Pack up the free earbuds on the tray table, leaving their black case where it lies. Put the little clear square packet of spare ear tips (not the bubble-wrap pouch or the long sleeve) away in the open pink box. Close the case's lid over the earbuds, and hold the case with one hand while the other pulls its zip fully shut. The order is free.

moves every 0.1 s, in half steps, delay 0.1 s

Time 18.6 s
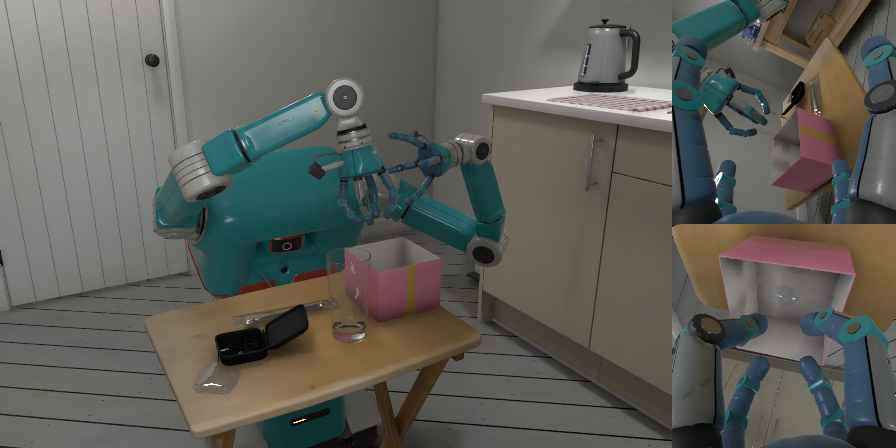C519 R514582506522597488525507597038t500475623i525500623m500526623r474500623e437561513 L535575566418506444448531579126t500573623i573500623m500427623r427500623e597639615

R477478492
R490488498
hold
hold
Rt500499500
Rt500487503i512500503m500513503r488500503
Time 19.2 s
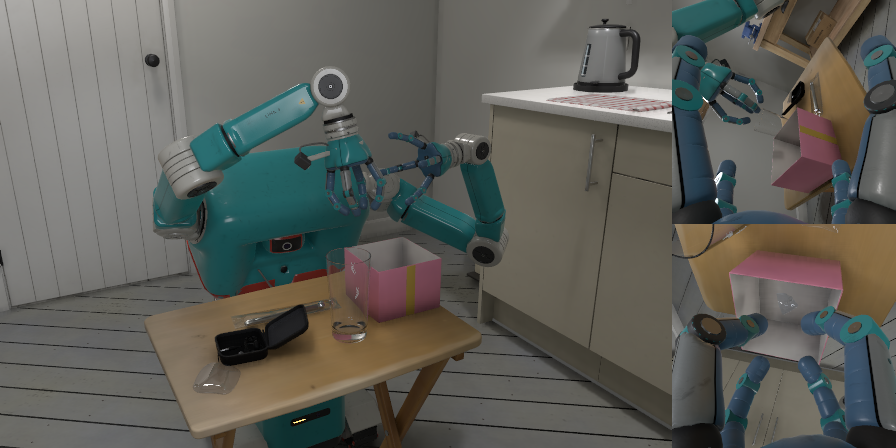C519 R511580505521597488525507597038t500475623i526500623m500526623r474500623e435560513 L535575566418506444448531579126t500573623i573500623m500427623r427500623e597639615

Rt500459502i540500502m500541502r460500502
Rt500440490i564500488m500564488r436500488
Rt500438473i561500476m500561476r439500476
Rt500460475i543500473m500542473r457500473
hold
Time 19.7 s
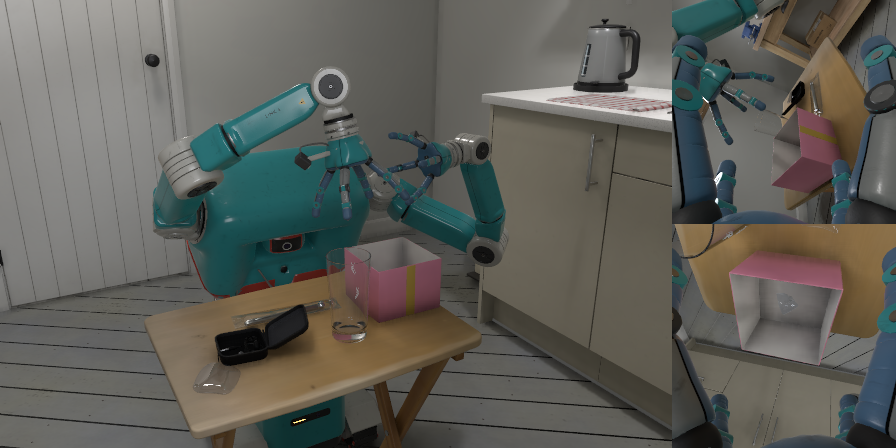C519 R511580505521597488525507597126t500408611i596500608m500596608r405500609e435560513 L535575566418506444448531579126t500573623i573500623m500427623r427500623e597639615

hold
Rt500494494
R496498499t500501501i499500501m500499500r501500501
R488500490502494500500i497500504m500499502r501500502
R475502478502488502500
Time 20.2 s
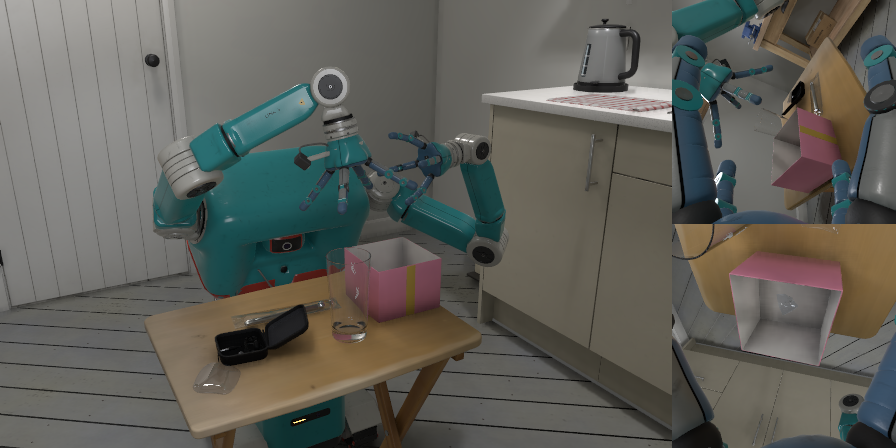C519 R510580504521597489523506597126t500397602i602500602m500601603r398500603e434561512 L535575566418506443448532579126t500573623i573500623m500427623r427500623e597639615

R455500456501482504500t500502502i497500503m500498502r503500503
R436496437503478507500t500505504i496500503m500495504r505500504e457508481
R421498424503476507500t500508506i496500503m500495504r505500504e446500483
R416500419503476507500i495500504m500495504r505500504e446502485
R413508417503478507500t500504501i495500503m500495503r505500503e450510484
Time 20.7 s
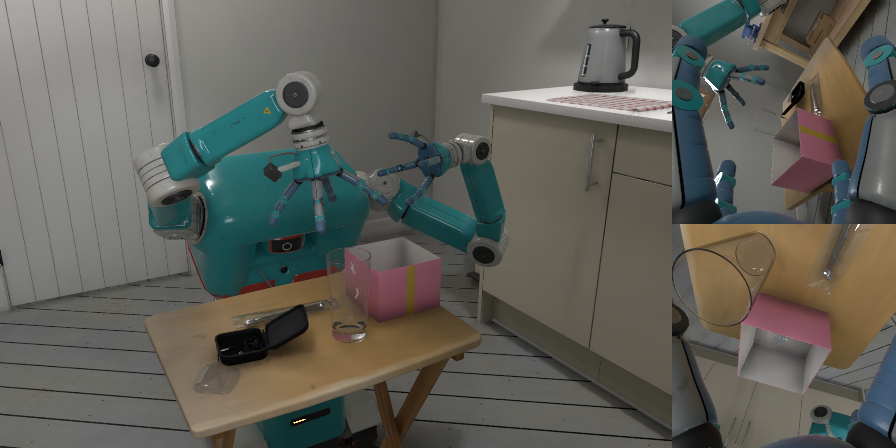C519 R493581486518598495503504600126t500406609i595500608m500595609r405500609e422562507 L535575566418506444448531579126t500573623i573500623m500427623r427500623e597639615

R414522417501478506500t500495496i495500504m500495504r505500504e450514484
R422540422501476506500t500498497i498500501m500498501r502500501e454518484
R431556430501478506500t500501500e459528481
R447574442501480506500e465538478
R460576459501482504500t500504503e469538481
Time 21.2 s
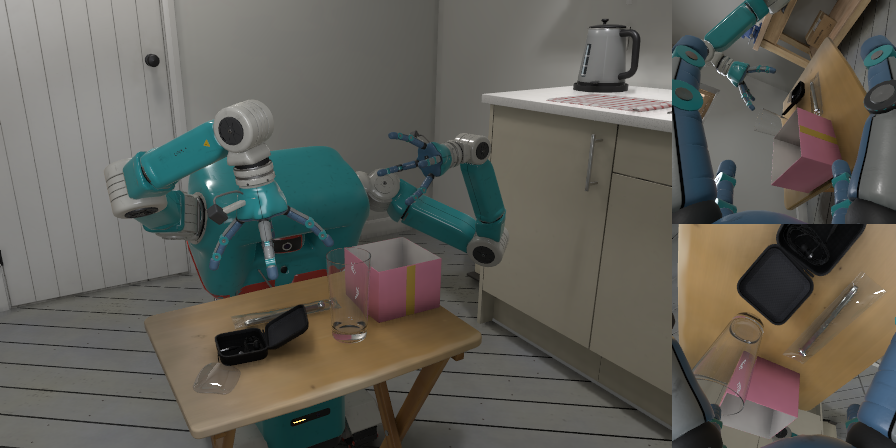C519 R473594466512599501482501598126t500406608i591500611m500591611r409500611e410569502 L535575566418506443448531579126t500573623i573500623m500427623r427500623e598639615

R478562474501488504500t500502502i496500503m500496503r504500503
R488538488500494502500t500502502i501500500m500501500r499500500
R496516497i501500500
R498502500500500500500m500501499r498500499
hold
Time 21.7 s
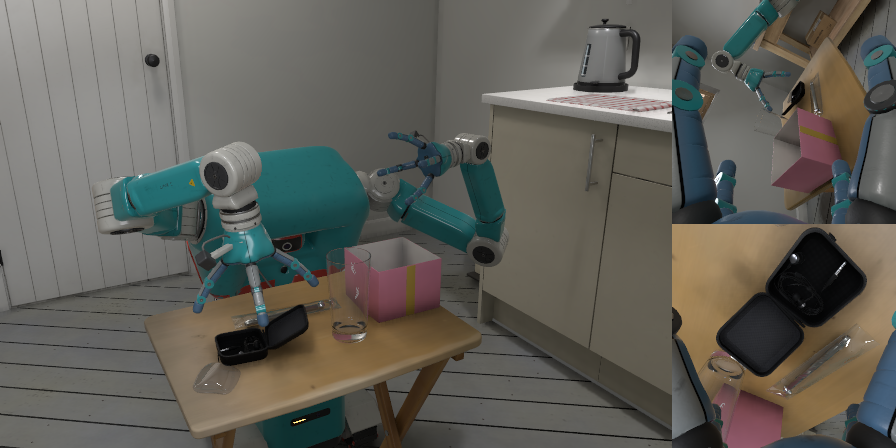C519 R470604462510599502476500597126t500409611i592500611m500592611r408500611e407574500 L535575566418506444448532579126t500573623i573500623m500427623r427500623e598639615

R500496502
hold
R500502502
R500510502
R502524502
R504534503
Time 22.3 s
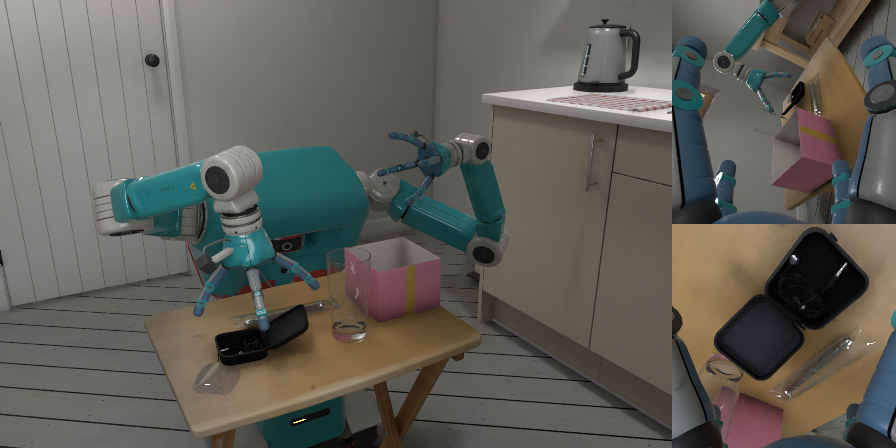C519 R470607463510599502476500597126t500409611i592500611m500591611r408500611e406575499 L535575566418506444448531579126t500573623i573500623m500427623r427500623e598639615

R504540501
R506544501
R504540503
R502530502
R502524502
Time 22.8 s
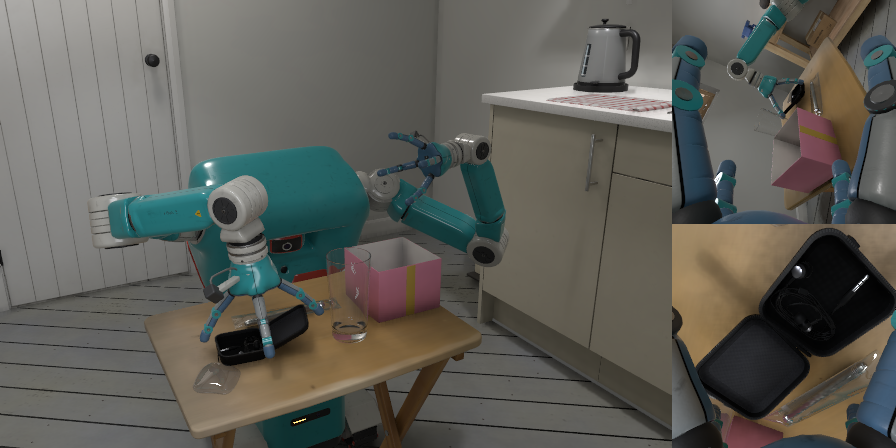C519 R472619463510599502476500597126t500409611i592500611m500591611r408500611e404581498 L535575566418506444448531579126t500573623i573500623m500427623r427500623e598639615

R502520500
R502514500
R500508502t500504503i498500501m500496503r502500501
R500500502i497500501r503500501
R498492500500502498500t500506504i497500501m500496503r503500502
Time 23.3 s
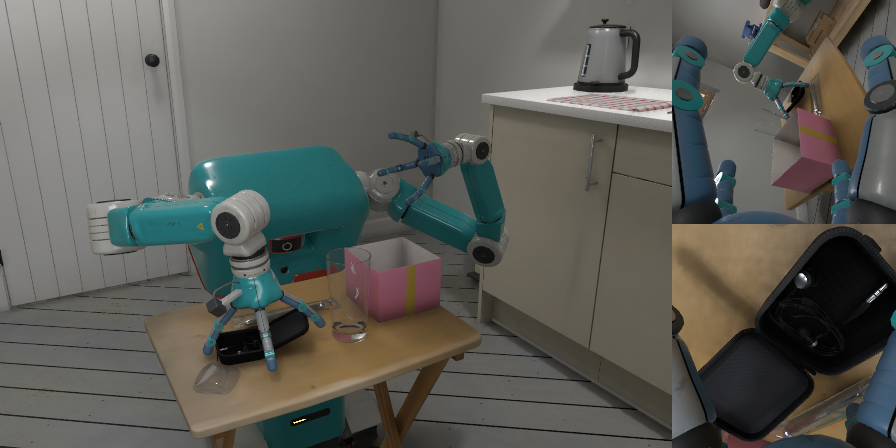C519 R472623463510599502476500597126t500412613i590500612m500589613r410500612e404583497 L535575566418506444448531579126t500573623i573500623m500427623r427500623e598639615

R498490500t500504503i497500502m500496503r504500502
R496490501t500501500i499500501m500497501r502500501
Rt500503502i493500504m500492504r507500504
Rt500501501i497500503m500499501r503500503
Ri497500502m500498502r503500502
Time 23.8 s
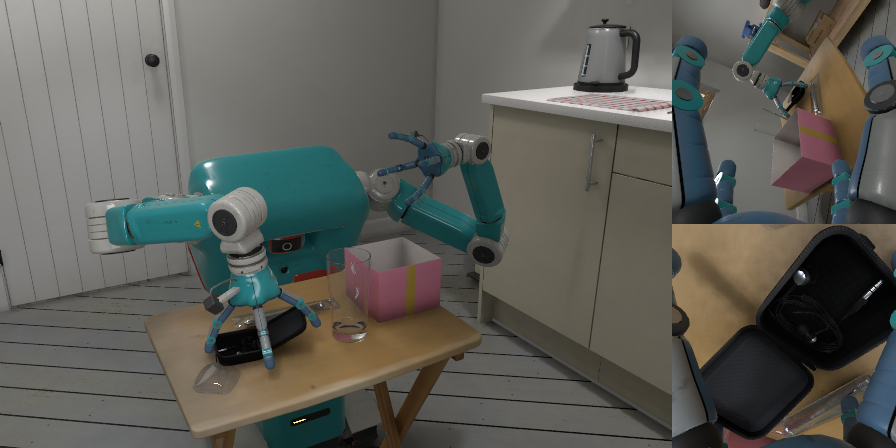C519 R471621463511599503476500597126t500416616i585500615m500582617r415500615e403582497 L535575566418506444448531579126t500573623i573500623m500427623r427500623e598639615

Rt500503502i493500504m500494503r507500504
R500498500500500498500t500503501i493500503m500494503r506500503
R498496500501500496500t500503502i492500504m500494503r507500504e494494501
R496494499501500494500t500501500i495500503m500499501r504500502
R494490501501500492500t500501501i493500504m500498501r506500503
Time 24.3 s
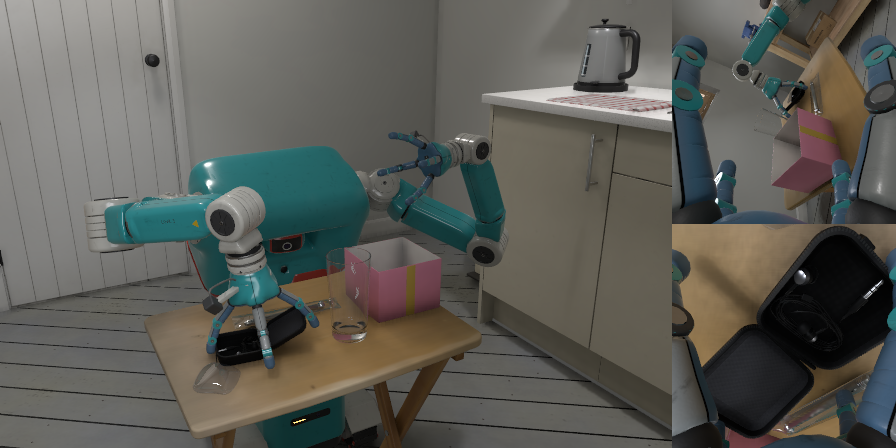C519 R471621463514599503476500597126t500419618i584500616m500577620r417500616e402581498 L535575566418506444448532579126t500573623i573500623m500427623r427500623e597639615

R494492501502500490500t500500499i496500502m500500499r503500501
R492488499502500490500t500501500i494500503m500498500r505500502
R492488499502500490500t500499499i496500501m500501499r502500501
R490488500502500488500t500500501i495500502m500499500r504500502
R490486500504500487500t500499500i498500501m500502500r501500501
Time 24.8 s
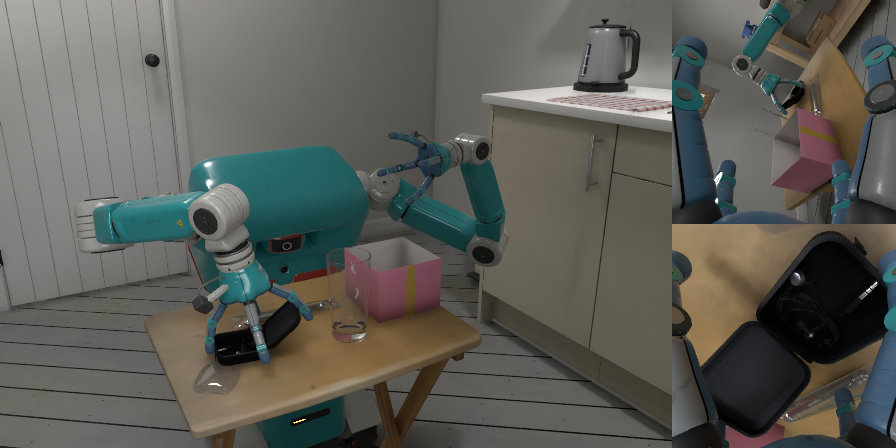C519 R470618462523597505477501597126t500419618i580500618m500576620r419500617e397582498 L535575566418506444448531579126t500573623i573500623m500427623r427500623e597639615

R490486498504500487500t500501501i497500502m500499501r503500502
R488486498502500486500t500500499i500500501m500501500r501500501
R488486500503500484500t500508504i491500505m500492504r509500505
R488488500503500484500t500506503i494500503m500494503r507500504
R488490498502498486500t500505504i498500502m500491503r501500502
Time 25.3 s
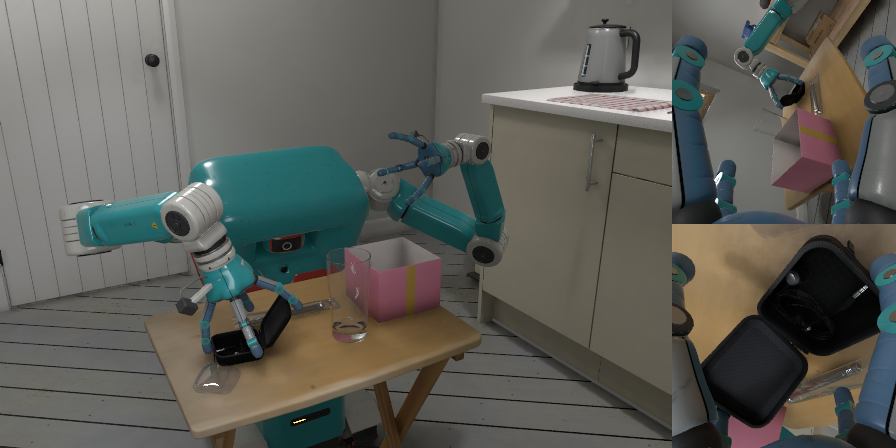C519 R467615462536593508477501597126t500425621i575500621m500572622r425500621e390584499 L535575566418506444448531579126t500573623i573500623m500427623r427500623e597639615

R488492498504498487500t500508502i505500498m500493501r494500497
R488492498504500487500t500508502r494500497
R488492498502500486500t500508501m500496500
R488494498502500486500t500509500m500496500
R488494498502500486500t500509500m500496500
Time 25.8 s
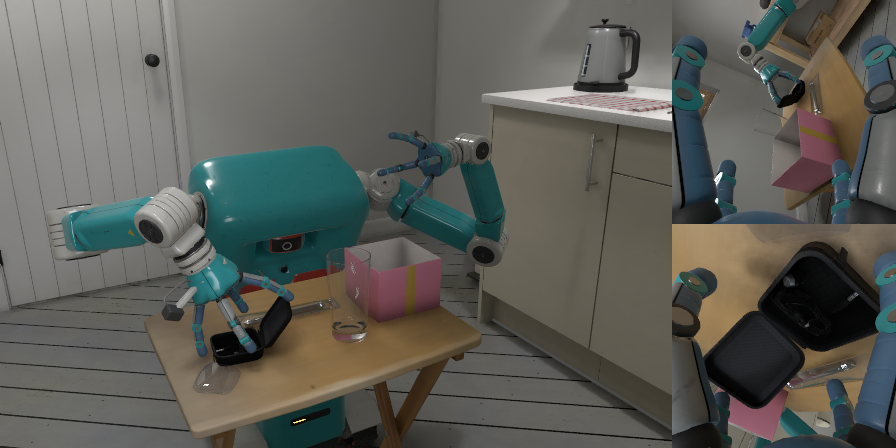C519 R464614461548587511476500597113t500437624i579500619m500563624r419500618e384586500 L535575566418506444448531579126t500573623i573500623m500427623r427500623e597639615

R488496500502500486500m500496500
R486496500504500487500t500505500m500492500
R486498498504500487500m500491500
R487496496502500486500t500503500m500496500
R487500496502500486500t500503500m500496500
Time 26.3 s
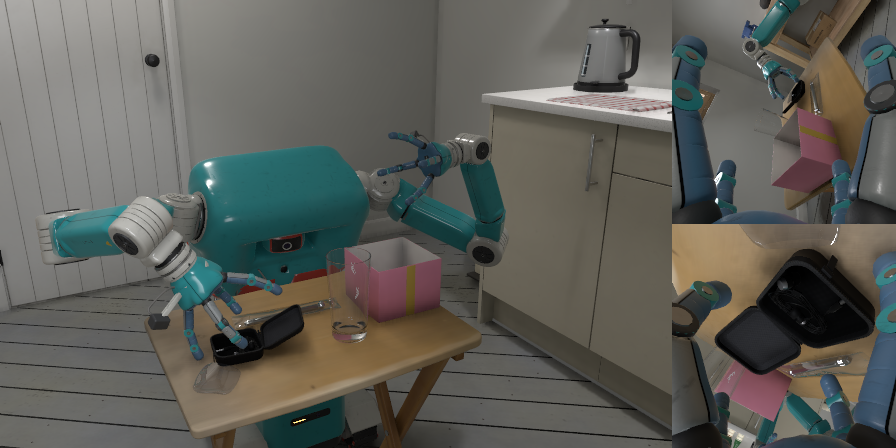C519 R461613460559579514476500597095t500446623i578500620m500554623r419500618e378589501 L535575566418506444448532579126t500573623i573500623m500427623r427500623e597639615

R487504496502500488500
R483508495501498496500t500502500
R481510495499496504500
R479510492499496508500t500494500i494500502m500497500r503500502
R479508494499496508500t500496501i489500503m500491500r509500504
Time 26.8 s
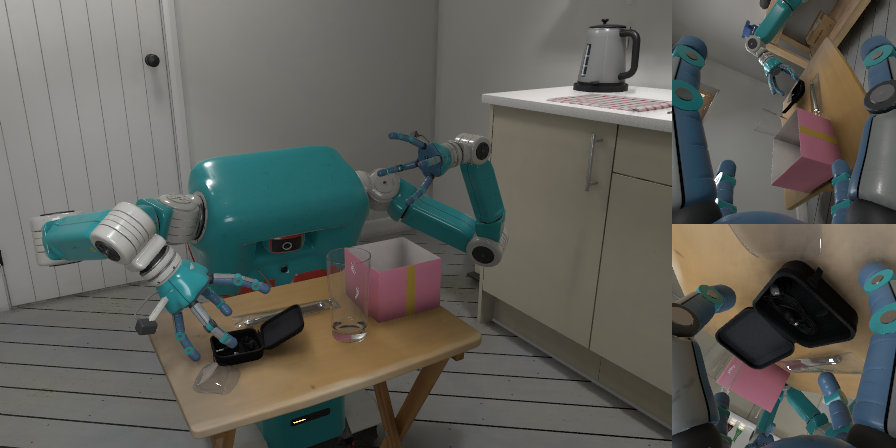C519 R457614459559579515475500597091t500446623i569500623m500551623r419500618e376589502 L535575566418506444448531579126t500573623i573500623m500427623r427500623e597639615

R483506495499498508500t500500501i488500503m500489500r512500505e500492500
R487502496497498508500i492500501m500490499r510500504
Rt500505500i493500500r509500504
Rt500505500i494500500r507500503
Rt500495498i506500497m500511500r502500499
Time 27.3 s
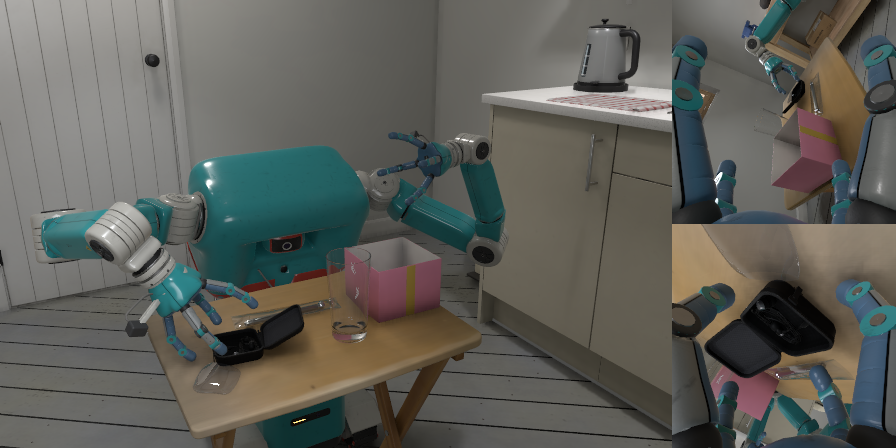C519 R454615458555582515473501596077t500449624i554500626m500539623r434500625e376588502 L535575566418506444448531579126t500573623i573500623m500427623r427500623e597639615

Rt500498499i500500498r508500499
Rt500501499i496500498r507500498
Ri498500499r509500499
Ri497500499m500502500r508500499
Rt500503500i497500500m500497500r502500500
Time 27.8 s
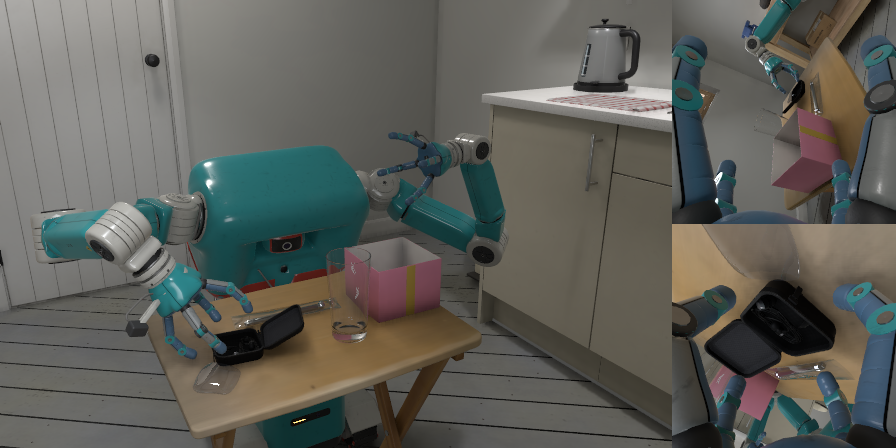C519 R454615458555582515473501596089t500448623i553500623m500550623r445500623e376588502 L535575566418506443448531579126t500573623i573500623m500427623r427500623e597639615

R504492503499500504500t500499500i499500500m500502500r502500500
R510486504499500508500t500495500i504500500m500506500r498500500
R517476507496500513500m500506500
R525468510495500519500t500496500i504500500m500505500r498500500
R536464514493500527500t500497500i503500500m500503500r497500500
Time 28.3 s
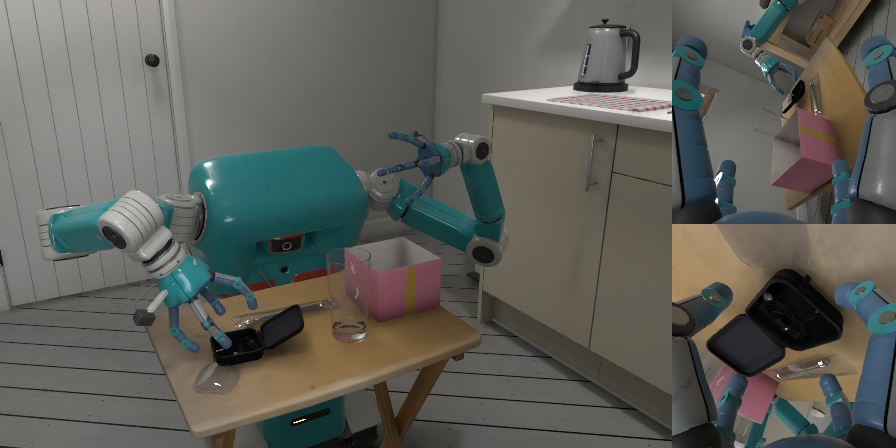C519 R457611459547588513473500596097t500444623i555500623m500555623r445500623e382585501 L535575566418506443448531579126t500573623i573500623m500427623r427500623e597639615

R546466516490500537500r498500500
R554472517489500545500
R558476518486500550500t500501500e611452500
R556480517486500550500t500501500
R550480516486500546500
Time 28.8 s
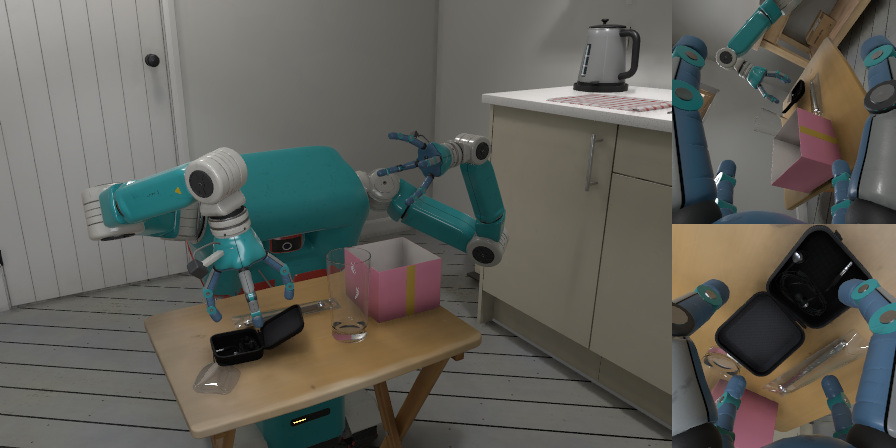C519 R471604463507600502472500596100t500443623i557500623m500557623r443500623e409574500 L535575566418506443448531579126t500573623i573500623m500427623r427500623e597639615

R537488512490502535500
R523492508494502521500e556484515
R510494504
hold
hold
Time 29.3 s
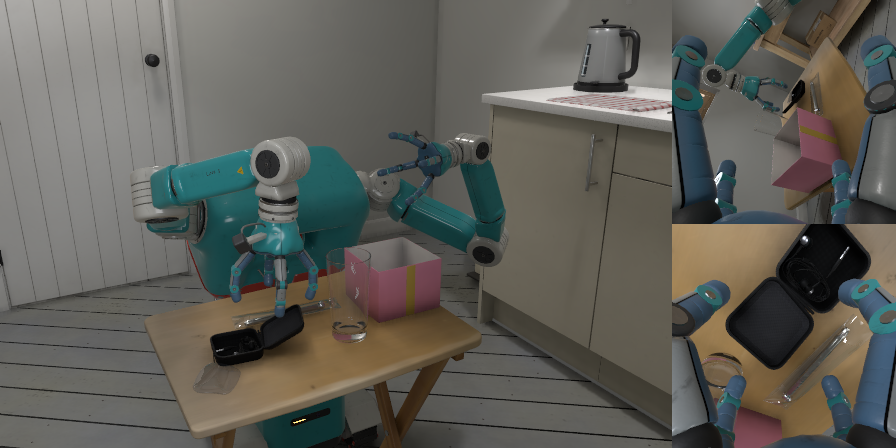C519 R476603465489599497473500596100t500443623i557500623m500557623r443500623e422570503 L535575566418506443448532579126t500573623i573500623m500427623r427500623e597639615

hold
R502500500500500502500m500499500r501500500
R504506501499500504500t500504501i494500501m500493501r507500501e508500503
R508516501497500506500t500503500i497500500m500496500r503500500e510500502
R510524502497500506500i496500500m500496500r504500500e510506500
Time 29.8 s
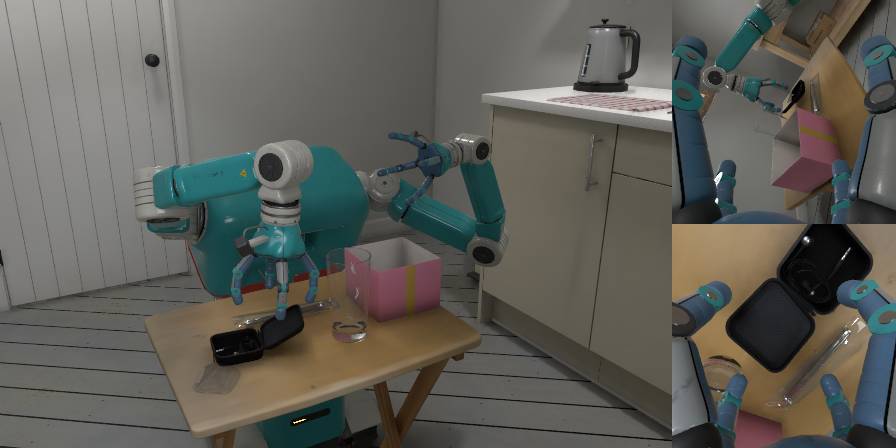C519 R477605465486599496473500596093t500446624i554500624m500553623r447500624e424570503 L535575565418506444448531579126t500573623i573500623m500427623r427500623e597639615

R510528504499500508500t500507500i490500500m500490500r510500500
R504530503498500510500t500499500i500500499m500499500r501500500
R500526500497500508500t500505500i492500500m500492500r509500500
R496522499497500506500t500499500i503500500m500504500r496500500
R490514498499500504500
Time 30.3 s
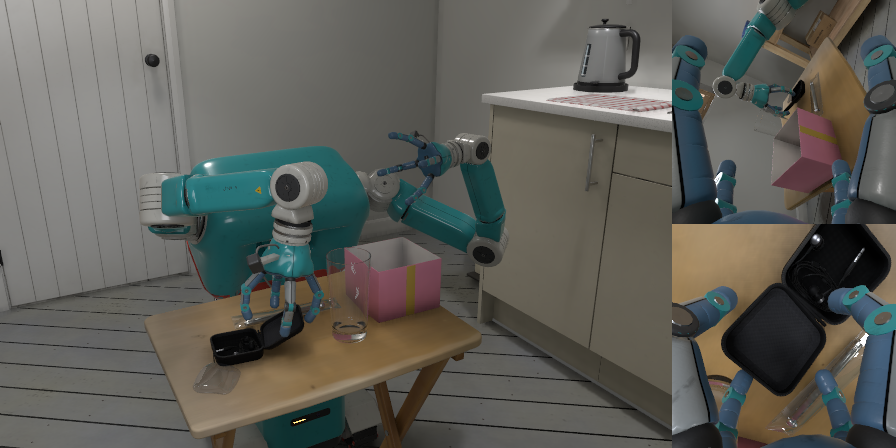C519 R478613465479598494473500596083t500450623i548500624m500546623r453500624e425573502 L535575566418506443448531579126t500573623i573500623m500427623r427500623e598639615

R484504497
R482494497500500498500
R484488497501500496500
R484484497501500494500
R484480497501500492500
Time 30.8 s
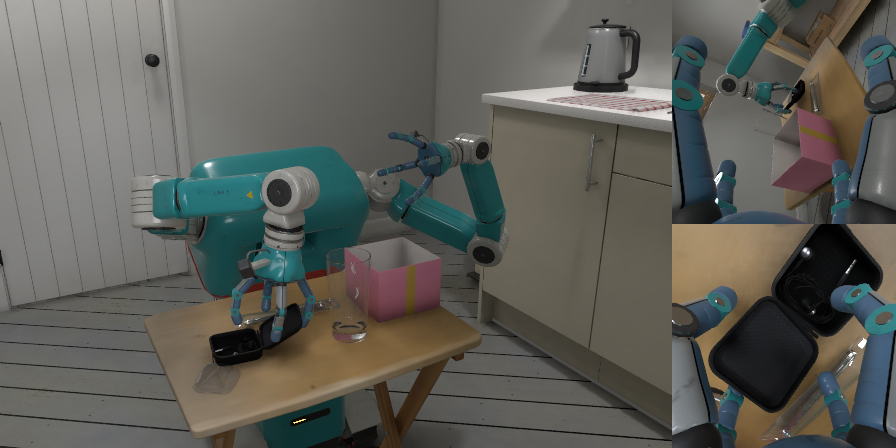C519 R474613463481598494473500596089t500449623i551500624m500551623r448500624e421573501 L535575566418506444448531579126t500573623i573500623m500427623r427500623e598639615

R482482497504500488500
R480484497505500485500
R478486496505500483500
R480488497505500483500
R480490497505500483500
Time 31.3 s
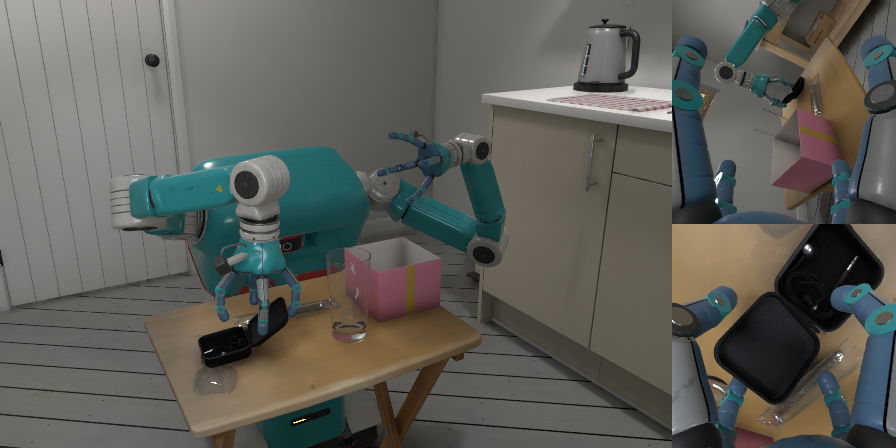C519 R469609462495600499473500596089t500449623i551500624m500551623r448500624e411573500 L535575566418506444448531579126t500573623i573500623m500427623r427500623e598639615

R480492497503500482500
R486494498502500486500
R490496498501500492500
R496496501
hold
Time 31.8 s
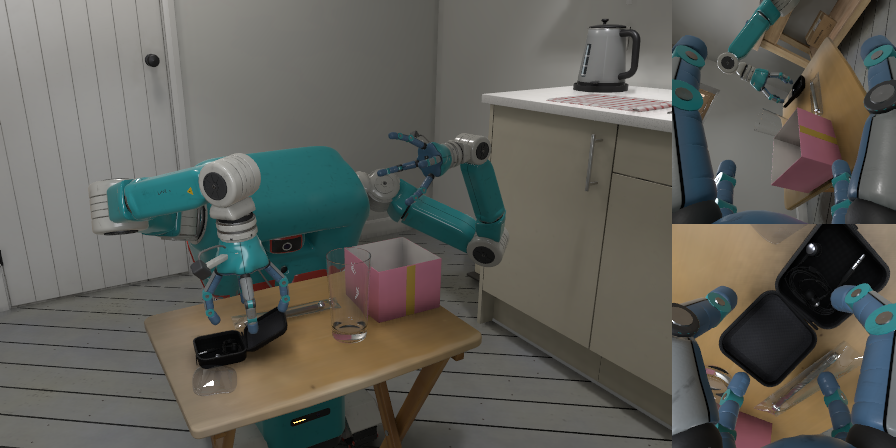C519 R466608462505600501473501596089t500449623i551500624m500551623r448500624e404574500 L535575565418506444448531579126t500573623i573500623m500427623r427500623e598639615

hold
hold
hold
hold
hold
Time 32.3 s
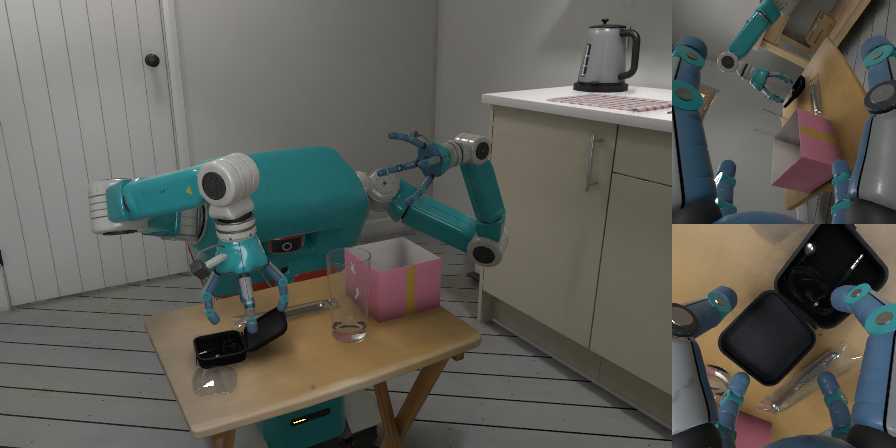C519 R466608462505600501473501596089t500449623i551500624m500551623r448500624e404574500 L535575566418506444448531579126t500573623i573500623m500427623r427500623e598639615

R492490499505506495500t500504500i497500500m500497500r503500500 L497492491t500496500i496500500m500504500r504500500
R483484495510512489500i496500500r504500500 L495486479504500503500t500494502i491500503m500509503r509500503
R462476486517520483500m500497500e471500503 L490476460509500506500t500497500i497500500m500503500r503500500
R442470480522528477500t500502500i496500500m500495500r504500500e459500503 L489468441513500506500t500493499i493500499m500507499r507500499
R427474474525532474500t500500499i499500500m500499500r501500500e449510504 L481464430519502509500t500495501i495500501m500505501r505500501
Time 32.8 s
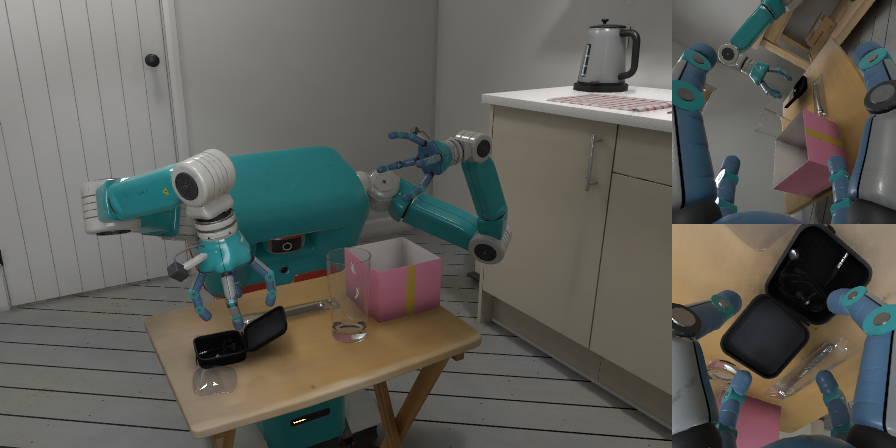C519 R459604459518598511488491599082t500453623i548500624m500548623r452500624e398574500 L533571557417507444448525581118t500566624i566500624m500434624r434500624e598633609

R420484470525532474500t500503499i493500499m500493499r507500499e449514502 L476462425526500514500t500488503i482500503m500518503r518500503
R416490470525534474500t500499500i501500500m500501500r500500499 L470462424532500515500t500497499i497500499m500503499r503500499
R417498472525534474500i502500500r499500500 L465464427536498514500t500494498i497500498m500503498r504500498
R429510476527536472500 L459470428540498515500t500495497i497500497m500503497r503500497
R444518483527536472500 L455474428544496515500t500499500i497500500m500503500r503500500
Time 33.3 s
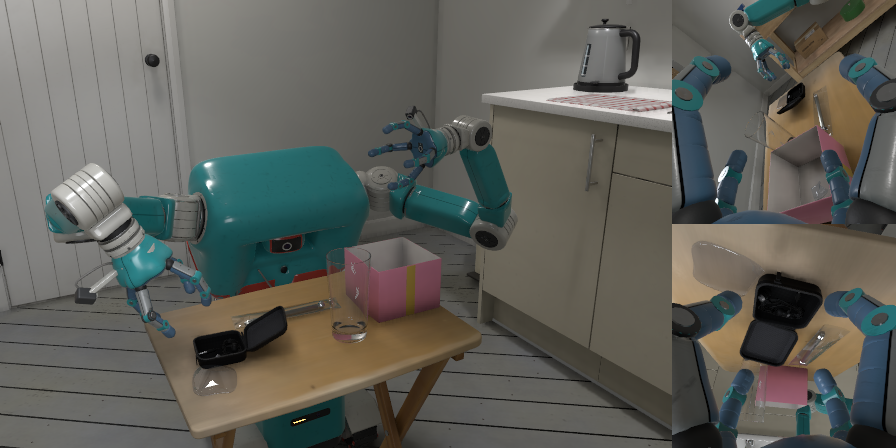C519 R438603451547585523515467593081t500452623i547500623m500547623r453500623e384580501 L524562536416513448447491584097t500555623i555500624m500445624r445500624e594617593

R467518490520526479500r499500500 L449480431549492512500t500489500i481500499m500519499r518500499
R487512496512516486500 L444486434553490509500t500496500i495500500m500505500r504500500
R498504500505508493500 L442496436554486507500t500491499i497500499m500503499r503500499
L438504437554482503500t500499500i494500499m500506499r506500499
L438514443553476499500t500491499i480500496m500520496r521500496
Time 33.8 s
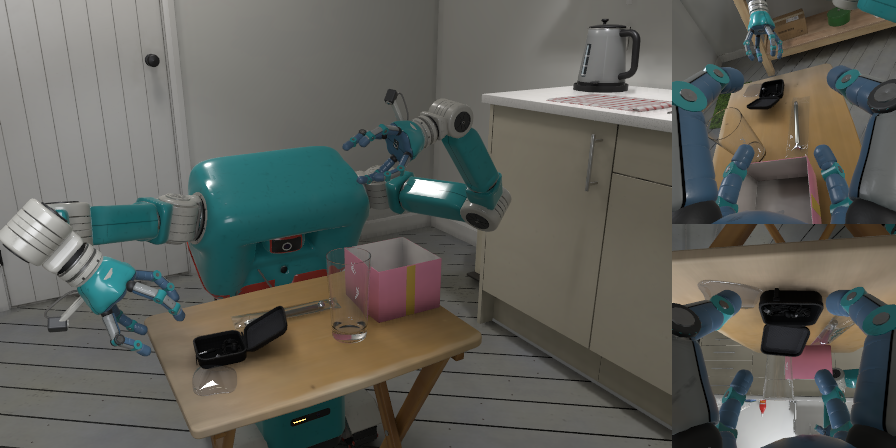C519 R434606449560576524523455586082t500452623i547500623m500547623r452500623e378585502 L509560518419532451441449563078t500547623i545500623m500455623r455500623e583599579

L440524445551470496500t500498500i495500500m500505500r505500500
L442536448546464493500t500495500i498500501m500502501r502500501
L445544452540462490500t500492501i498500502m500502502r502500502
L448552457532458489500t500496499i494500499m500506499r506500499
L454560460524456488500t500489498i482500495m500518495r518500495
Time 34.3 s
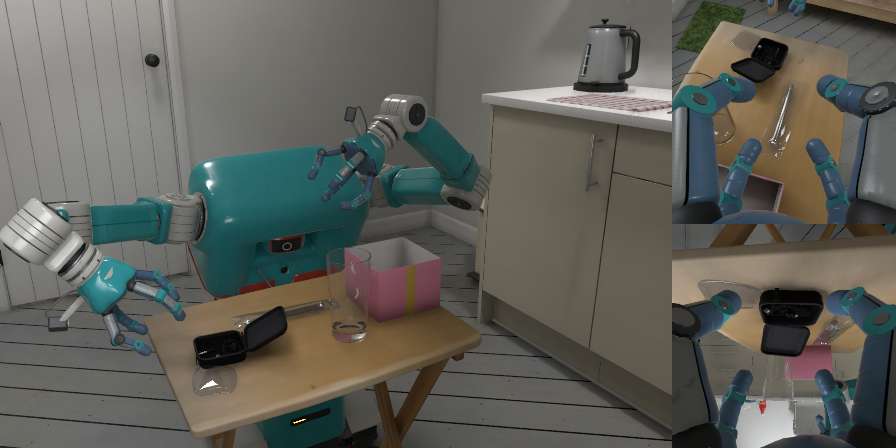C519 R434606449560576524523455586082t500452623i547500623m500547623r452500623e378584503 L493574502443561444423437511055t500537623i532500622m500468622r468500622e569585571

L460564463516454488500t500495500i495500500m500505500r505500500
L463568464510454489500t500490501i498500502m500502502r502500502
L467572468504454488500t500492501i500500502m500500502r500500502
L472576471498456489500t500497499i495500499m500505499r505500499
L476572474493460491500t500490496i481500493m500519493r519500493
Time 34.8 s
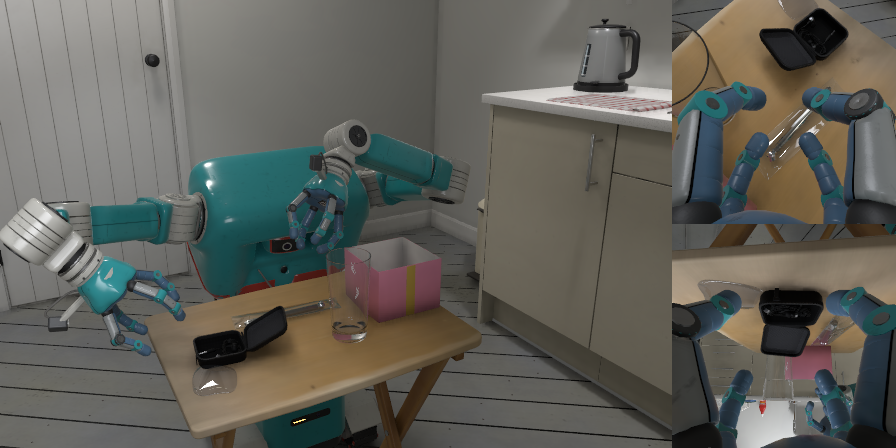C519 R434606449560576524523455586082t500452623i547500623m500547623r452500623e378584503 L485592493473568432420444476038t500526623i525500623m500475623r475500623e557583565

L482566477491464492500t500493500i494500500m500506500r506500500
L487546484491474494500t500498501i500500501m500500501r500500501
L491528490494484497500t500493498i492500497m500508497r508500497
L496512497t500497501i499500502m500501502r501500502
hold
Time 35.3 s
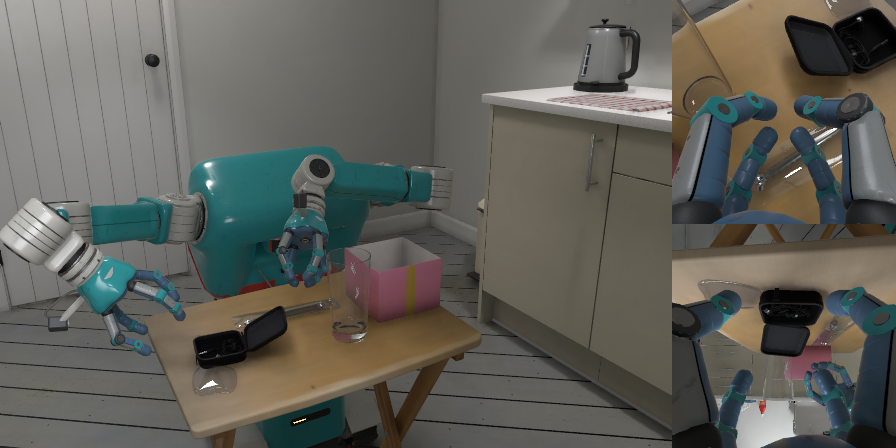C519 R434606449560576524523455586082t500452623i547500623m500547623r452500623e378584502 L482604488491564424425446463016t500517621i513500620m500487620r487500620e550586562

Lt500499502
Lt500493497i490500495m500510495r510500495
Lt500499500i499500500m500501500r501500500
Li502500501m500498501r498500501
hold
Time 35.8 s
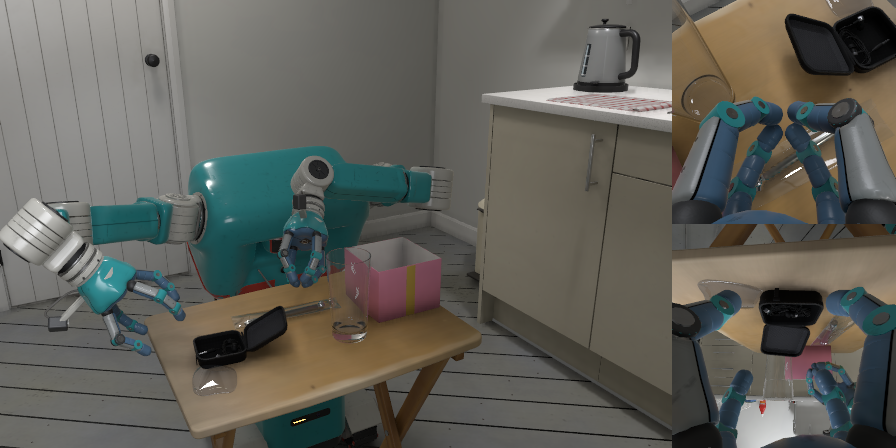C519 R434606449560576524523455586082t500452623i547500623m500547623r452500623e378584502 L482604488491564424425446463014t500515622i513500622m500487622r487500622e551586562

L500494502500498500500
hold
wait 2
Rt500504501i499500501m500499501r501500501
Rt500521504i493500504m500492504r507500504
Rt500539502i482500507m500482507r518500507
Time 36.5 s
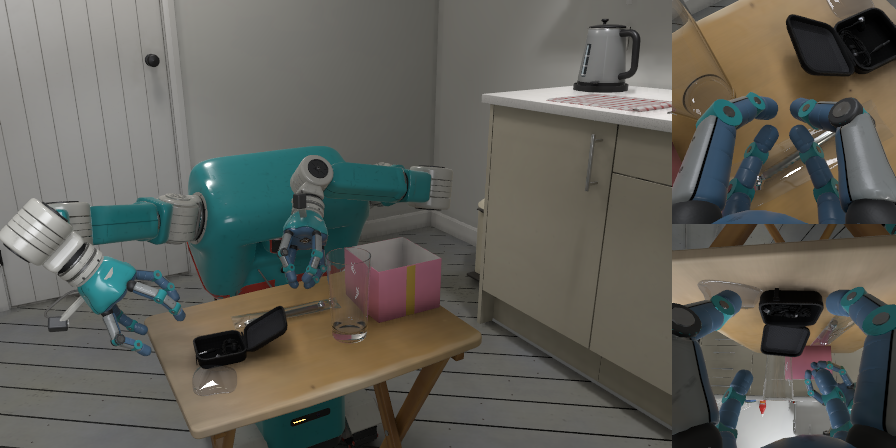C519 R434606449560576524523455586079t500455624i547500624m500547624r453500624e378584502 L483604488492564424425446462018t500516623i516500623m500484623r484500623e550586562

Rt500553493i475500506m500476506r525500506
Rt500550484m500479503
Rm500487501
Ri494500500r506500500
Rt500499501i497500499m500498499r504500499
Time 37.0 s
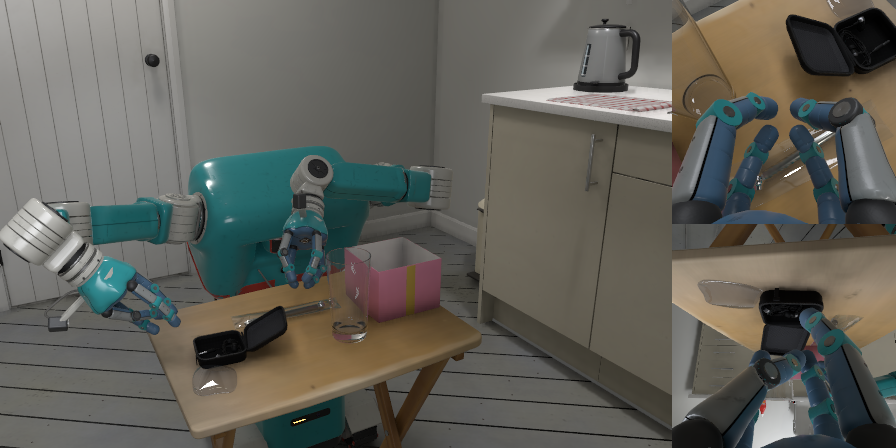C519 R434606449560576524523455586000t500518614i523500631m500525632r477500631e378584502 L482604488492564424425446462018t500516623i516500623m500484623r484500623e550586562

Rt500499501i490500492m500490493r506500493
Rt500492504i492500480m500491479r507500479
Rt500485508i498500467m500494466r503500466
Rt500484508i507500469m500498465r495500468
Rt500487506i507500483m500496473r493500484
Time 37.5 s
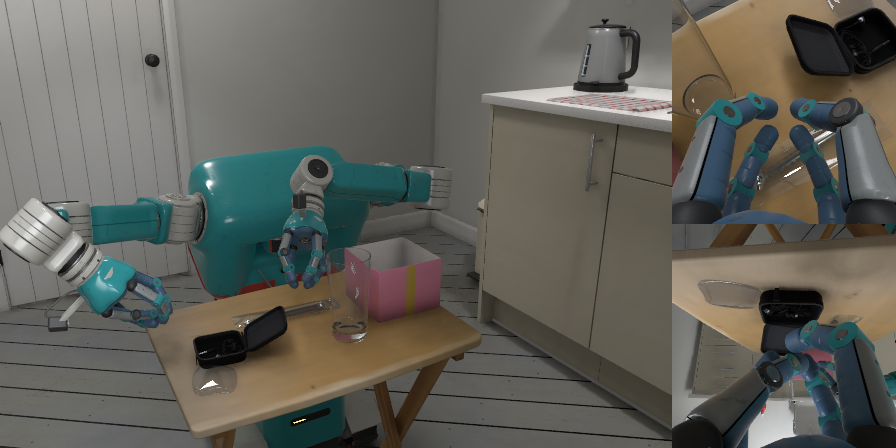C519 R434606449560576524523455586000t500510619i512500605m500520610r488500604e378584502 L482604488492564424425446462018t500516623i516500623m500484623r484500623e550586562

Rt500496501i505500494m500503492
Rt500497501i503500497m500502497r497500497
hold
R500500502r499500498 L498500500
R503506505 L499504496
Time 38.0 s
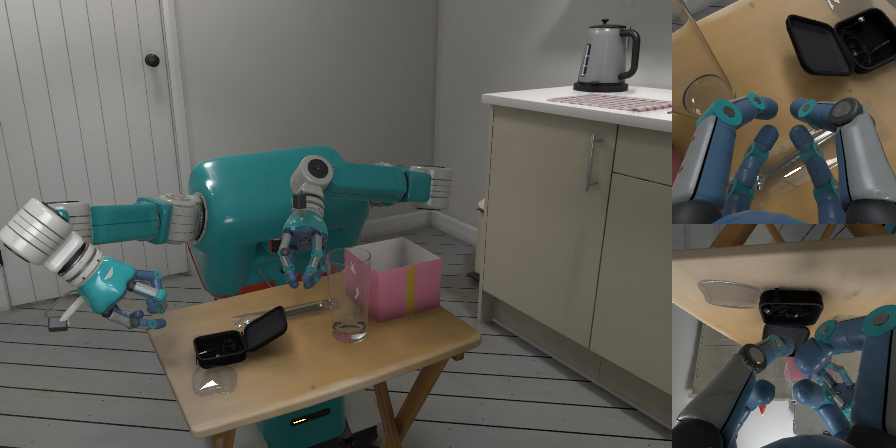C519 R435606449560576524523455586005t500500623i519500591m500519591r481500591e378585503 L482604488492564424425446462018t500516623i516500623m500484623r484500623e550586562

R507516509 L500510490500502500500
R512524512 L498518486
R516534513 L499524480500502500500
R518538515502502500500e482508509 L498526477
R518538515 L500524478498502500500
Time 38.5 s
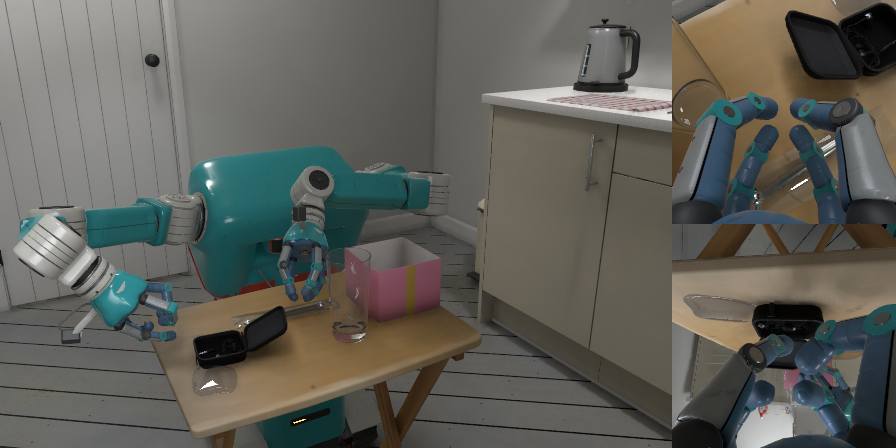C519 R438615452560576524524454586005t500500623i519500591m500519591r481500591e373587504 L482610483490565424424446463018t500516623i516500623m500484623r484500623e549589561

R518536515 L501520480
R516530513 L503518480
R513518508 L501512482
R509510506 L501510482
R506506503 L501508482
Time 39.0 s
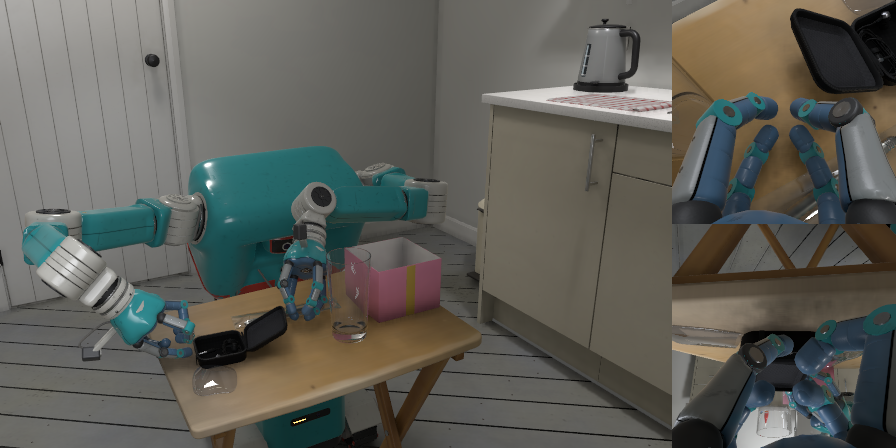C519 R442622455560576524524454586005t500500623i519500591m500519591r481500591e372589504 L483615477490564424424446464018t500516623i516500623m500484623r484500623e547593560

L499506484
R502498502 L498500489
L497498493
L499496496
L496494497
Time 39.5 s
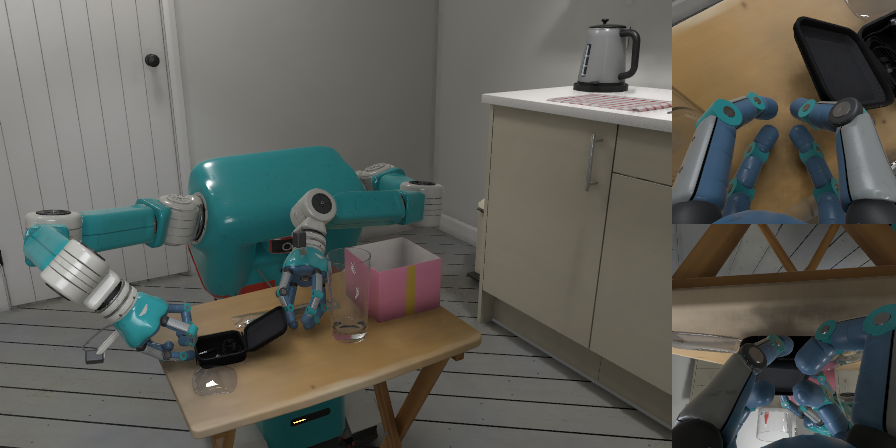C519 R443623455560576524524454586005t500500623i519500591m500519591r481500591e372589504 L482616474490564424424446464018t500516623i516500623m500484623r484500623e545594559

hold
L496490499500502500500
L494486499
L492484501498502500500
L490484500498504500500
